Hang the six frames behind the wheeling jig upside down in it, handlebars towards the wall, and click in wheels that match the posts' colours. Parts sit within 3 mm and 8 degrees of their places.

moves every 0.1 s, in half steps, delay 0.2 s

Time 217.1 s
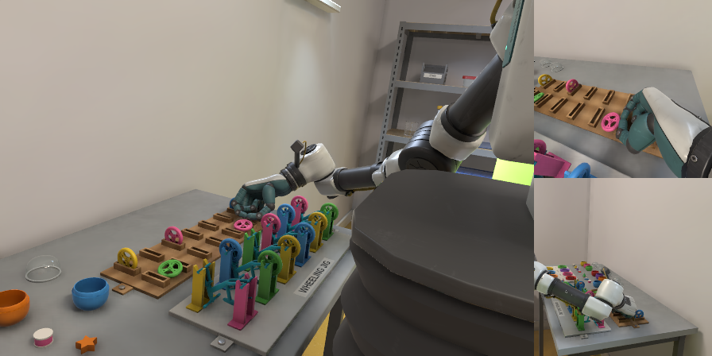C516 R497589466473575440409500541000t518540606i519553607m506544565r490542558l479541552e578533427

R499436496508490502500m500501498l500501499
R499448496511484505500t500501500i500499500
R499464496515478507500i500499500m500499500r499500500
R499476496517476508500m500499502r500500501l501499501
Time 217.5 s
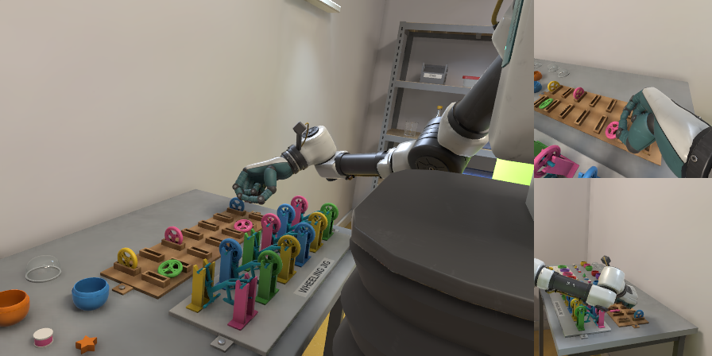C516 R497579466474577441408499538000t518540605i519551607m506545565r490542558l479541553e582531429

R498480498517476506500t500502499m500499503r500499502l501499502
R501482496517476506500
R499480496517476506500
R499482496517476506500m500500501r500500501l500500501
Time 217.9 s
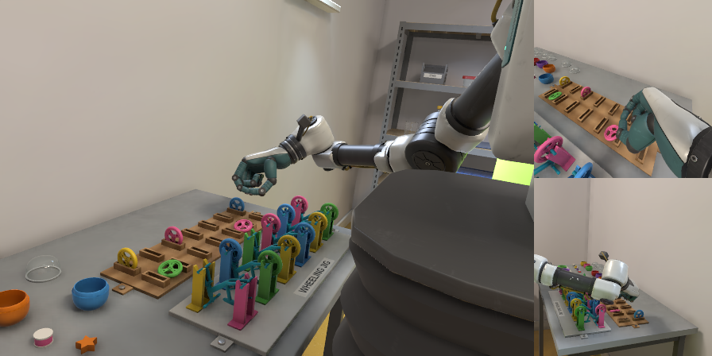C516 R497574466480582447403491522000t518540606i519552608m506544567r490542559l479540554e582529431

R499480496517476506500
R501482496517476506500
R501482496517476506500
R499482496517476506500
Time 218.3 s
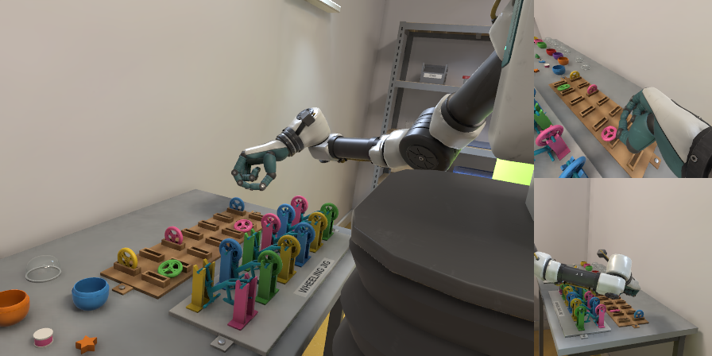C516 R496571466484587453401486506000t518540606i519552608m507544568r490541560l478540555e579528432

R499482496517476506500
R499482494517476508500
R501480494517476508500
R501482494519476506500
